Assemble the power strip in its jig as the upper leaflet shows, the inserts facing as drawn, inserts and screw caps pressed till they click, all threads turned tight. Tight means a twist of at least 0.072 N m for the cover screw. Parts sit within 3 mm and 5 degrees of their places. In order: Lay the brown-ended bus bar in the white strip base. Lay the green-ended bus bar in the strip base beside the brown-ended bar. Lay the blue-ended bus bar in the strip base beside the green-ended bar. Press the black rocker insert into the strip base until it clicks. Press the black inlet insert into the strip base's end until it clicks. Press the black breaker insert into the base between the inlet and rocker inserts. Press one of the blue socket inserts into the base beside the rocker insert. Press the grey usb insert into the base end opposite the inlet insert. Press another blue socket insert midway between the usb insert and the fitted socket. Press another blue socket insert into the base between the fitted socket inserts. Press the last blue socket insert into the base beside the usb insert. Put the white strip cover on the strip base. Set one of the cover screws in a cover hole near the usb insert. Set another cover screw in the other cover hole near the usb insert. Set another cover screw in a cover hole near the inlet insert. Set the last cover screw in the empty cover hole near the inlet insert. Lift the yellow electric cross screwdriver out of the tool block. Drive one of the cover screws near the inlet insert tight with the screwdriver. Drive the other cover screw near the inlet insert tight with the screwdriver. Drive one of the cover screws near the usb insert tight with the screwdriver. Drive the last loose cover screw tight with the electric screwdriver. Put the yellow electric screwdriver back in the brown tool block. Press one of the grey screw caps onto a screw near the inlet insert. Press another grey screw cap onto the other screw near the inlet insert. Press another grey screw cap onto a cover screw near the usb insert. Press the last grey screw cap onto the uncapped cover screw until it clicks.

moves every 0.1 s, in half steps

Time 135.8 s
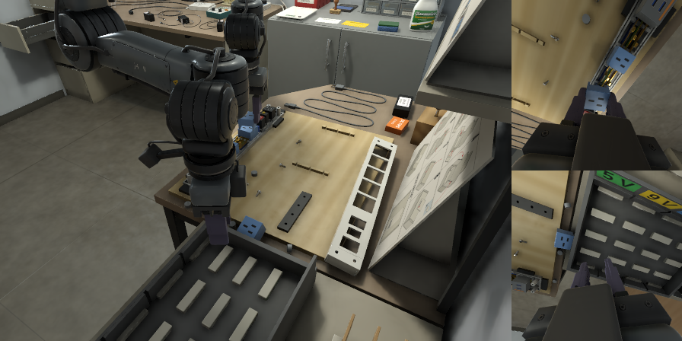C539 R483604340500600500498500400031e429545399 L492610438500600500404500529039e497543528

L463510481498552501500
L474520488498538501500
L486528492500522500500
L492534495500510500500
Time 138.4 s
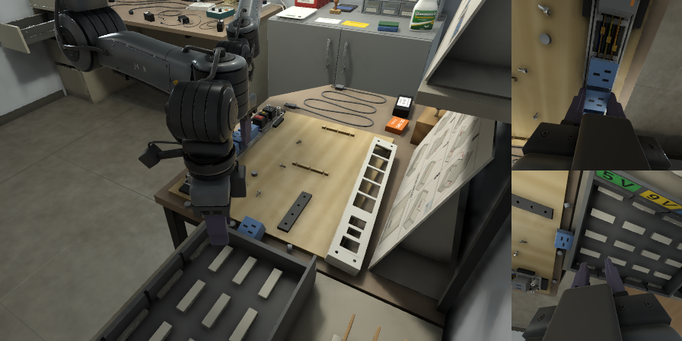C539 R484604340500600500498500400031e429545399 L486623435500600500414500552039e500544521

hold
L500500500500498500510
L500500500500498500508
hold
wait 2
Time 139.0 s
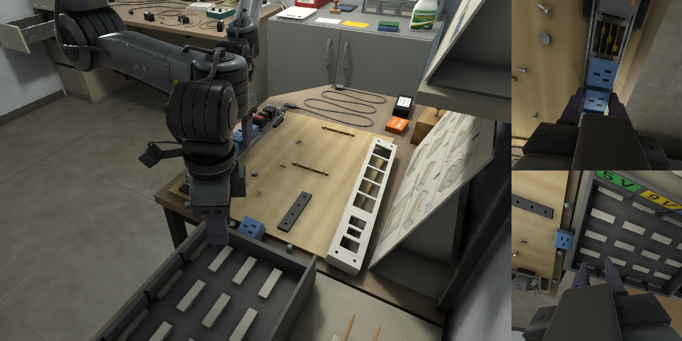C539 R483604340500600500498500400031e429545399 L486623435500600500414500551047e500544521

hold
R500500500500496500525 L500496500
R501502502499486503500 L500488500
R503504505499472503500 L501474502
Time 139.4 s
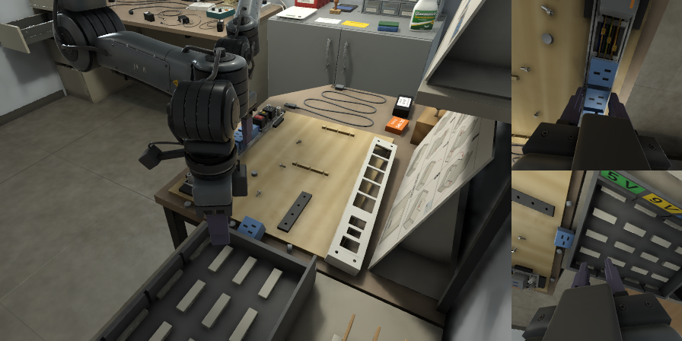C539 R484604340499600500506500400031e429545399 L486621435500600500414500551047e500544521

R502504508499454503500 L505460504500498500500
R503506510499440505500 L518454515500490500500
R503506510497432507500 L538458528500476500500
R506506510496430505500 L561466543500462500500
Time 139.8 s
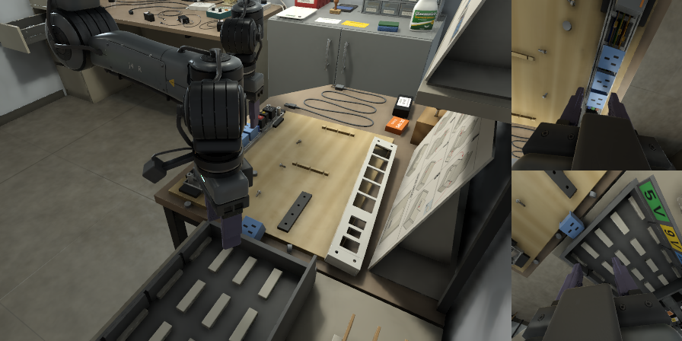C539 R484606342496600497550500413056e425545400 L492612439500600499408500539047e497543527

R506508510496428505500 L579474557500450500500
R506508510496428505500 L592480568502444499500
R505508509495428503500 L596484571502440499500
R507506508494428501500 L597484568500438500500
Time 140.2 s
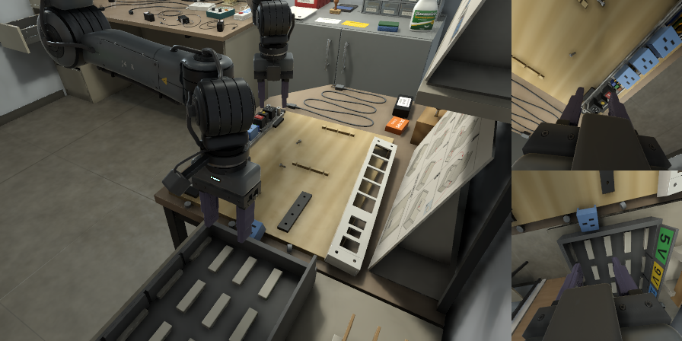C539 R486607344495599491588500453056e421544402 L512607454500600500400500497047e488539539

R506508510492430502500 L599482567500440500500
R508506509492430502500 L600482568502440499500
R510506508493428500500 L600484568502438499500
R510508508495428499500 L600484568501438497500
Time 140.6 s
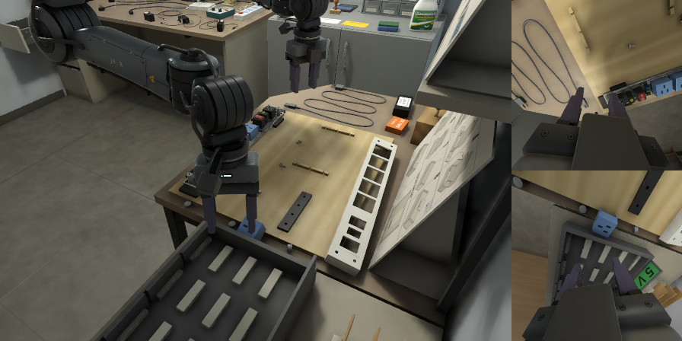C539 R488609346501599484600500507056e416543406 L534604469499600500412499452047e472538535

R509508511495428499500e478494522 L598484569501438497500
R509506511493428497500e472492512 L593484565500442500500
R511506510492428495500e473494502 L586486558500446500500
R511506510494428494500e477494493 L569488545502456499500
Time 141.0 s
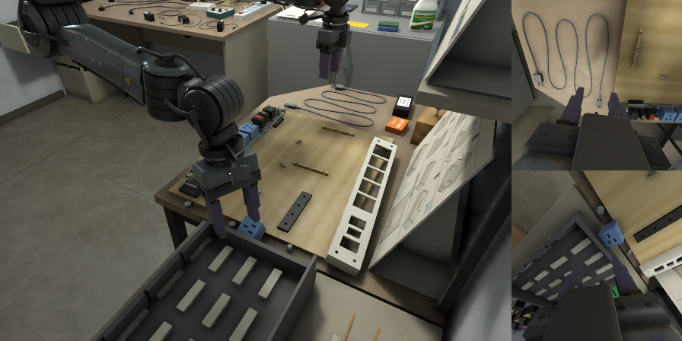C539 R490610349512598483581500559056e410542408 L553600484500600500440499420047e470540522

R510506513497430495500e479494477 L549490531502472499500
R508508514497430495500e477494458 L528496516500484500500
R510508513496428493500e474490434 L509500504
R508506514499428494500e479488426
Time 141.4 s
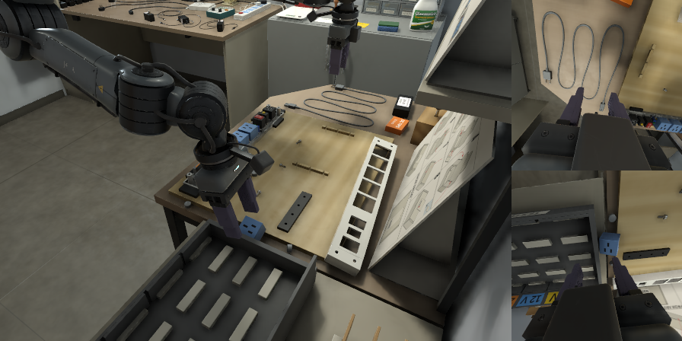C539 R492612352524597490538501592056e404540399 L558599487499600500449499414047e473542518

R509506515500428493500e484482419
R509508515500428493500e488478409
R508508514500428493500e494470401
R508506514503428493500e502466398
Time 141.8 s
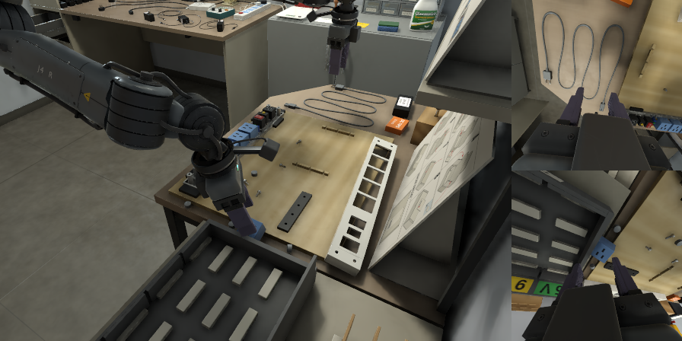C539 R494613356530595505484500599056e401535380 L558599487500600500448500414047e474542519

R509506515503428493500e513460394
R508506516503428493500e525454394
R504506514504428495500e536454401
R502508511504436495500e543460420
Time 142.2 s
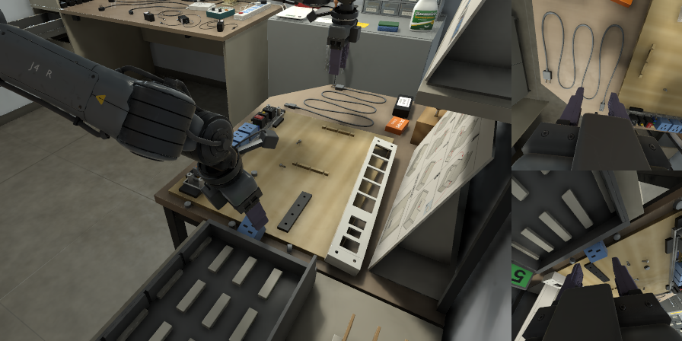C539 R495615360526594523434500576056e406526358 L558599487500600500448500414047e474542519

R502510508505450497500e543468439
R502510508503462498500e544462441 L501500502
R502510503502474499500e536462448
R499508498502484499500e527472463
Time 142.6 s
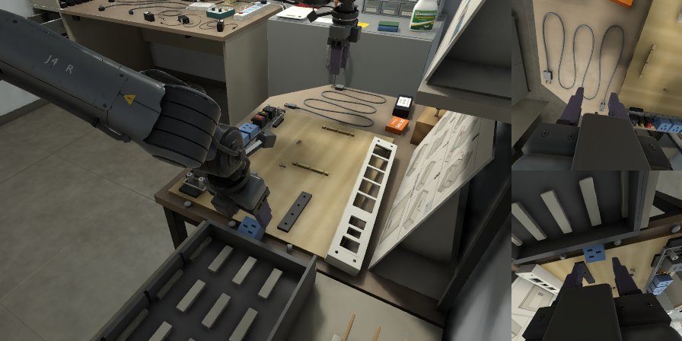C539 R495617361521593531417500556056e415518345 L558599487500600500448500414047e474541519

R498506501e513486483
hold
R500500500
hold
hold
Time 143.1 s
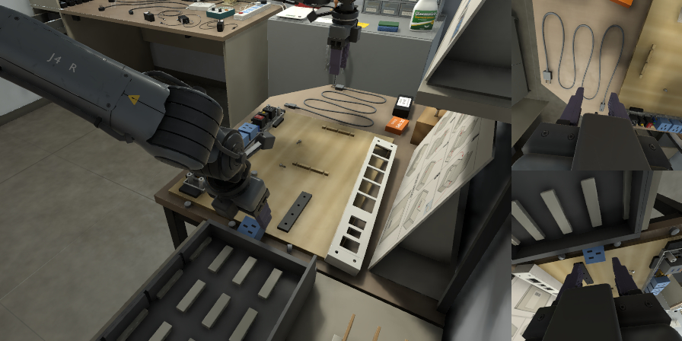C539 R495618361520592532416500555056e417517343 L558599487500600500448500414047e474542519

R499504498
R500508496e505494492
R500516496502500499500e510492489
R500520493e513492490
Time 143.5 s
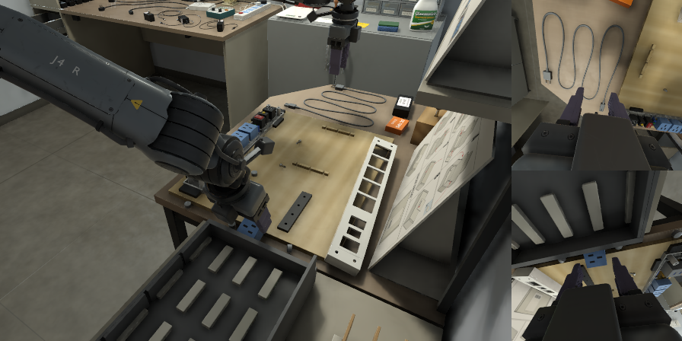C539 R495620361521592533416499555056e418516342 L558599487500600500448500414047e474542519

R499524498e515494493
R500524500e514498496
R500518500e511500498
R500510500499500498460e506498499
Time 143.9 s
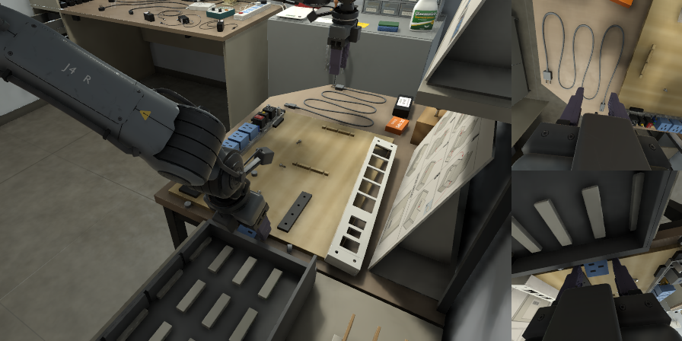C539 R495625360521592533416500555056e421515341 L558599487500600500448500414047e474542519

R500504500499500498460
R499502498500500500460
hold
R500500500500500500460
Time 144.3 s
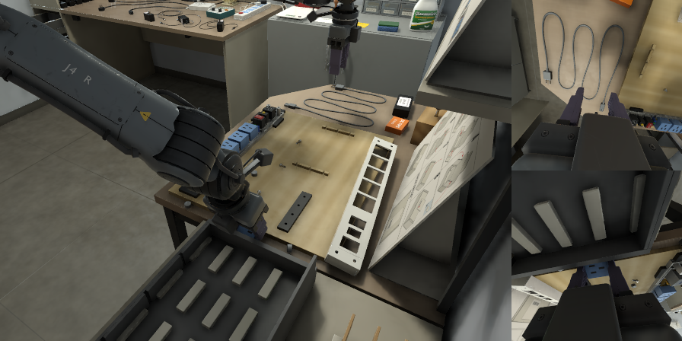C539 R495625360521592533416500555040e422515341 L558599487500600500448500414047e474541519

R501500502500500500460
R500498500
R500492500
R500486500
R500472500
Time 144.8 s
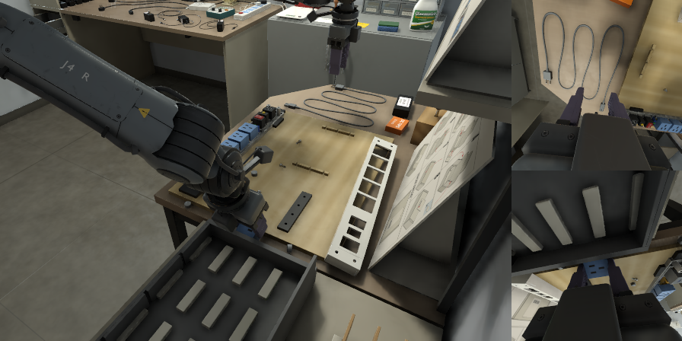C539 R495624360521592532416500555039e421514340 L558599487500600500448500414047e474541519

R500460500
R500452500
R501450502500502500500
R499456505498512501500
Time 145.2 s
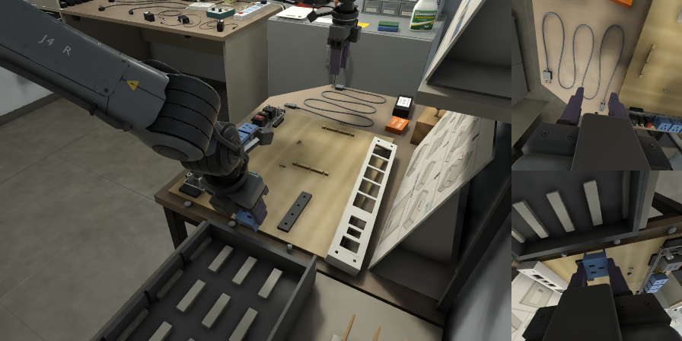C539 R495613360522592532417500555039e417509337 L558599487500600500448500414047e474541518

R496466512499524503500
R493478523498540504500
R490490530496556505500
R488498538494566506500
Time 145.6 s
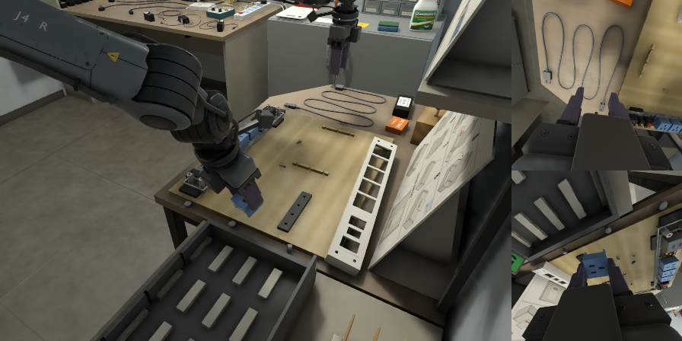C539 R494608365527594523437499577039e410507337 L558599487500600500448500414047e474541518

R486502539494570506500
R483502538495570508500
R482502539498570508500
R484502540499572510500
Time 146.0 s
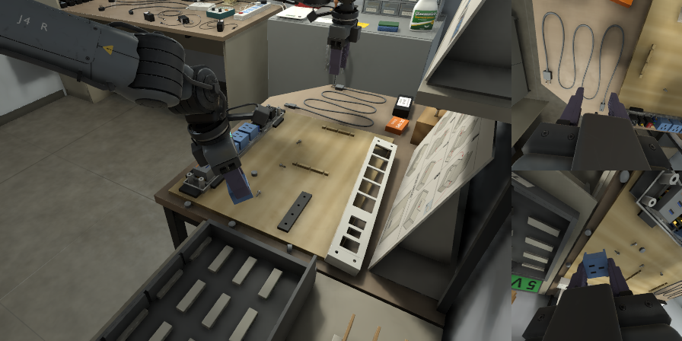C539 R490609373529596505485500599039e404511342 L558599487500600500448500414047e474541519

R483502541499572510500e487542540
R481502542501572509500
R478502541502572508500
R480502540502570508500
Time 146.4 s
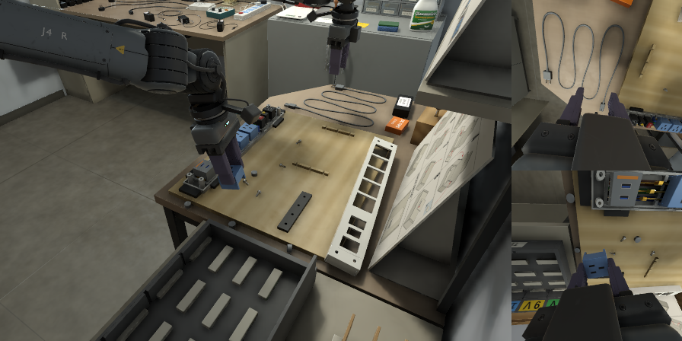C539 R486609382521597492539500592039e402520352 L558599487500600500448500414047e474542519

R481502542505570509500
R480502545507572508500e479550590
R478502546507572508500e475544599
R479502547506572506500e475532594
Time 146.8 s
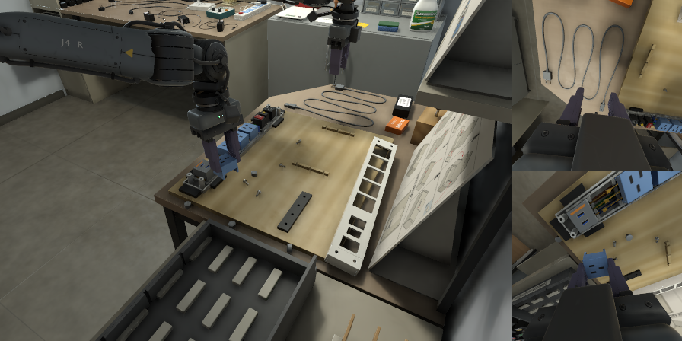C539 R481609392509599488582499558039e398530370 L558599487500600500448500414047e474542519

R481502546508572505500e479522581
R481502546508570502500e481512565
R482502544508570502500
R481502546510570501500
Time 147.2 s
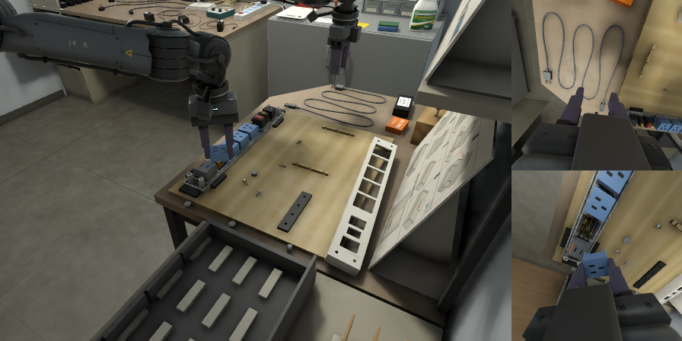C539 R477610402501600492600500506039e393533387 L558599487500600500448500414047e474542519

R484502547509570499500
R485504542506564499500
R487510536505556497500
R492520526505540497500
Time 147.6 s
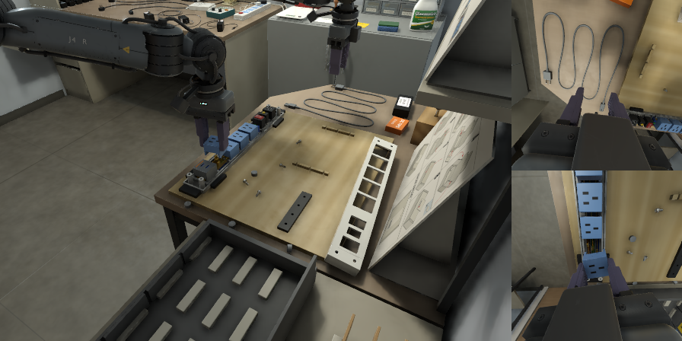C539 R474611412499600498591500458039e390533391 L558599487500600500448500414047e474542519

R494530518503524498500
R499534510502512499500
R500534500
R502526499
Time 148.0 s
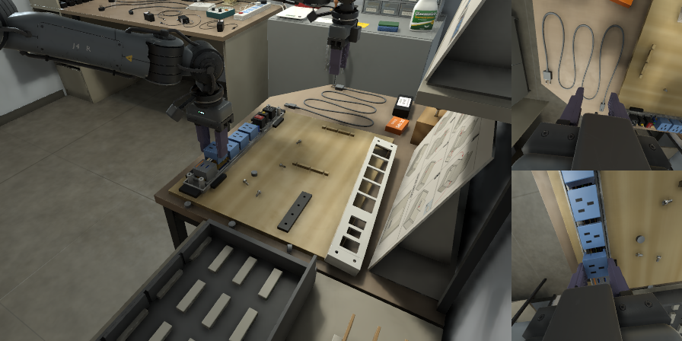C539 R473618414500600500585500448039e391533390 L558599487500600500448500414047e474542519

R500516500
hold
hold
R500500500
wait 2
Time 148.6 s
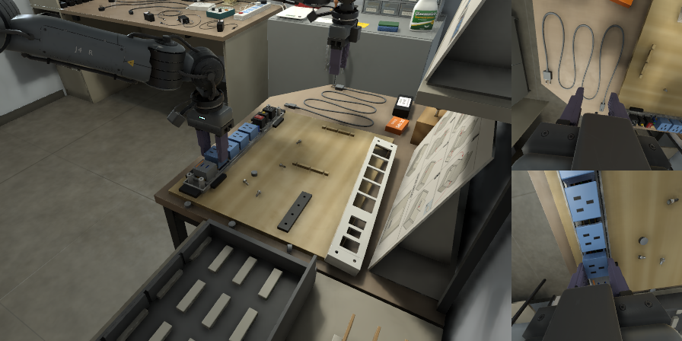C539 R473620414500600500585500448039e392533390 L558599487500600500448500414047e474542519

hold
R503502501
R503506501
R503508501
R502510499
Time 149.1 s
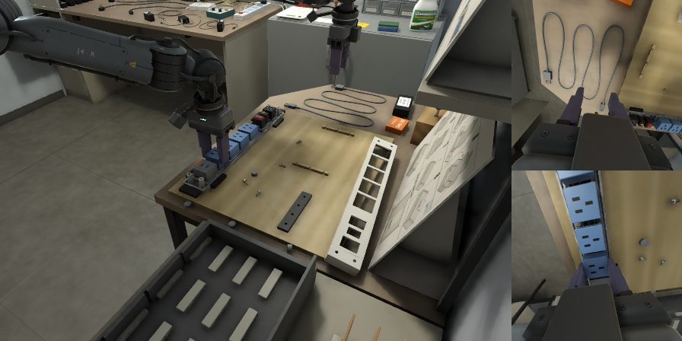C539 R473622414500600500585500448039e392534390 L558599487500600500448500414047e474542519

R500512500
R500512500
R500512500
R500514500
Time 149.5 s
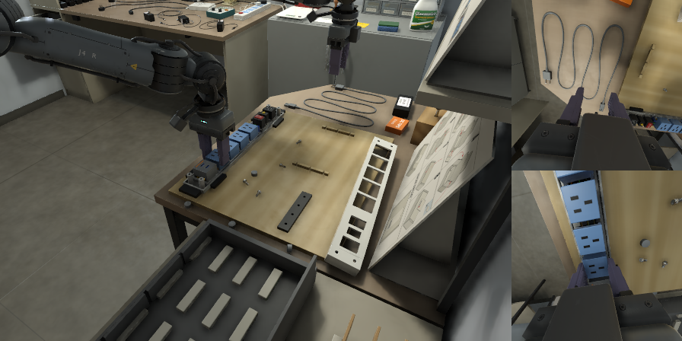C539 R473623414500600500585500448039e393534390 L558599487500600500448500414047e474542519

R500516500
hold
R500514500502500499500
R500510500
R500504500
hold
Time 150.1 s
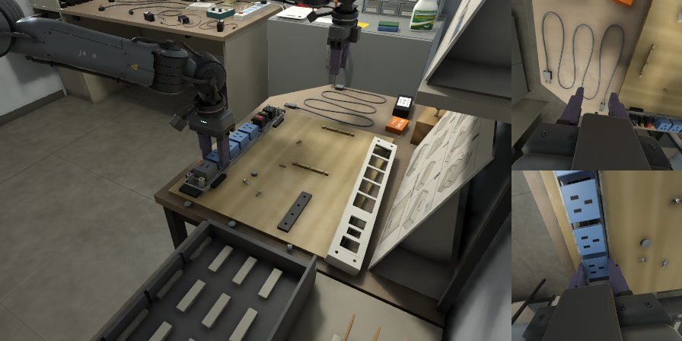C539 R473623414500600499586500448039e393534389 L558600487500600500448500414047e474542519

hold
R500500500500500500500
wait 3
R500500500500500500510
R500500500500500500508
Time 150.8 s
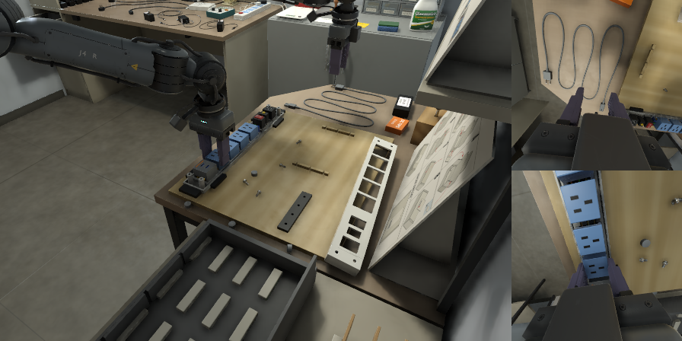C539 R473623414500600499586500448039e393534389 L558599487500600500448500414047e474542519

hold
hold
hold
hold
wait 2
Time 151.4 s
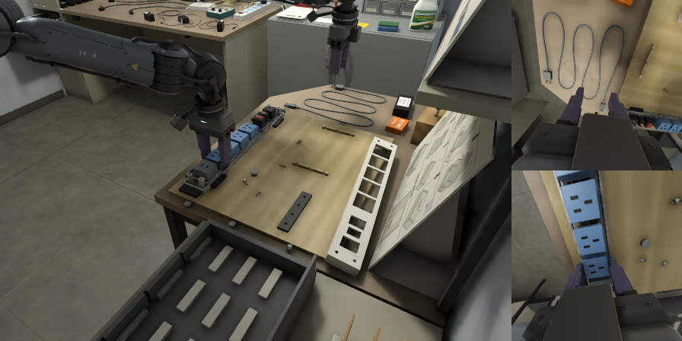C539 R473623414500600499586500448047e393534389 L558599487500600500448500414047e474542519

hold
R500494500
R500486500502500499500
R500472500
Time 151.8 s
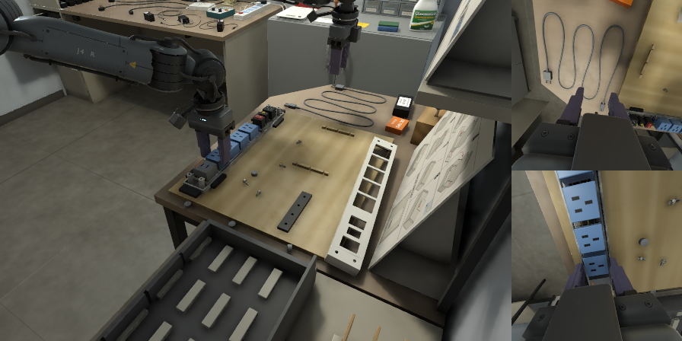C539 R473621414500600500586500448047e392534390 L558599487500600500448500414047e474542519

R500460500
R500464500
R500474500
R500486500
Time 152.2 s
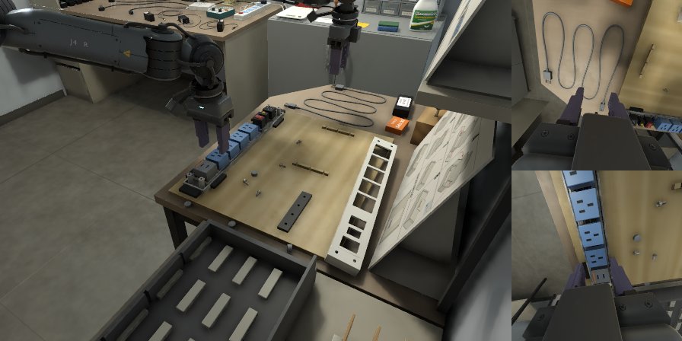C539 R473614414500600500586500448047e390533391 L558599487500600500448500414047e474542519

hold
R500500500
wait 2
B505506500
B513517500
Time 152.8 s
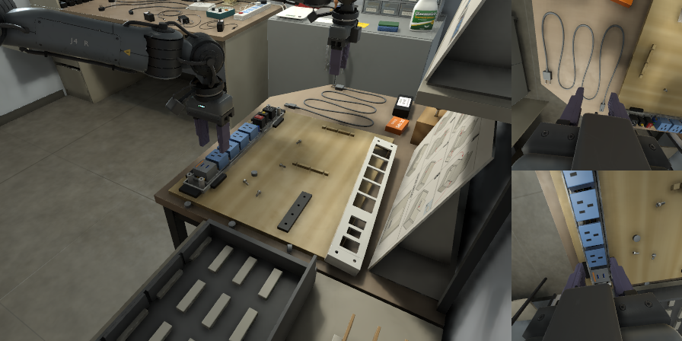C539 R474614414500600500586500448047e391533392 L559600487499600500448499414047e475542519

B522528500
B525533500
B522530501
L496502498500500500500 B514519501
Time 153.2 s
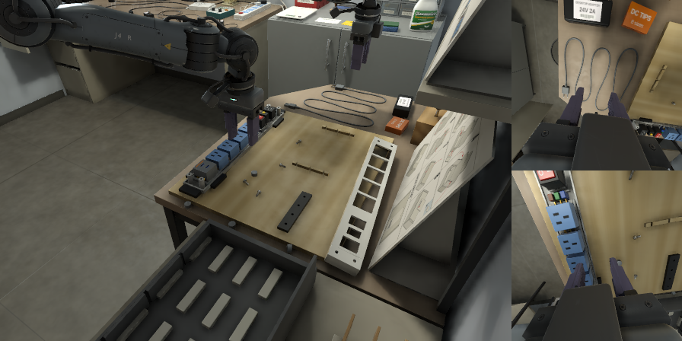C539 R491613421500600500586500448047e405533398 L576599494500600500449500414047e490542525

hold
hold
hold
L501498502
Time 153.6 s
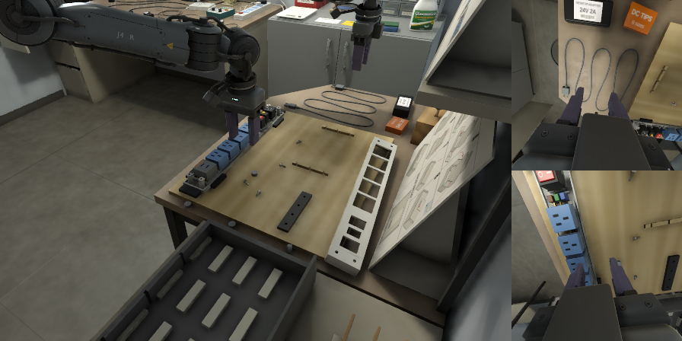C539 R491614421500600500586500448047e407533398 L576600494500600500449500414047e491542526

hold
hold
hold
hold
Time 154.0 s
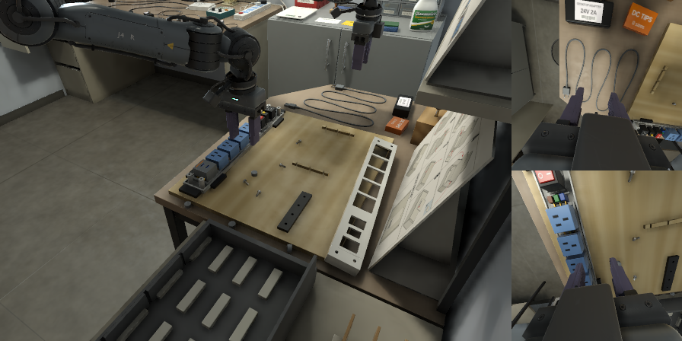C539 R491614421500600500586500448047e407533398 L576599494500600500449500414047e491542526

R512500493501500502529
R527502484
R550502475502498503500
R571502462503496505500
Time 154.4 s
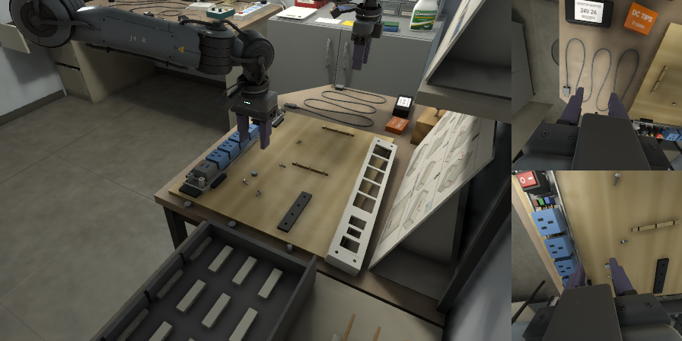C539 R499614416498600501586502449048e412536406 L576599494500600500449500414047e491542526

R587502455504496507500
R597502449505498509500
R600502445505498509500
R600502445505496509500
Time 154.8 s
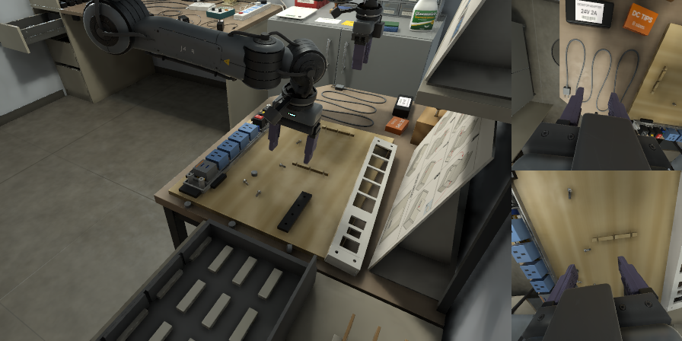C539 R520615405492599506587510451076e435543417 L576599494500600500449500414047e491542526

R600502445505496509500
R603502445504496507500
R600504445504496507500
R594506446502498508500
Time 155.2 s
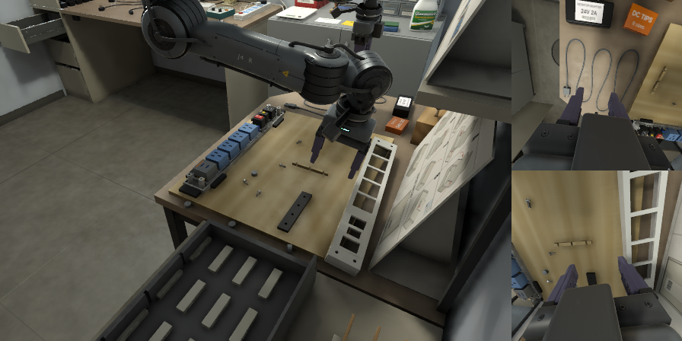C539 R542616393485598509587518455076e463544412 L576599494500600500449500414047e491542526

R584508454501498506500
R572512461502498503500
R552518471
R537520480
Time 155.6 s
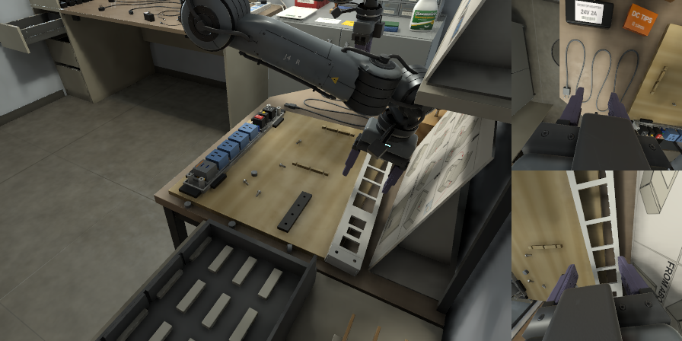C539 R557619385482598510587521456076e483538401 L576599494500600500449500414047e491542526

R523516488
R514508492
R507504496
hold
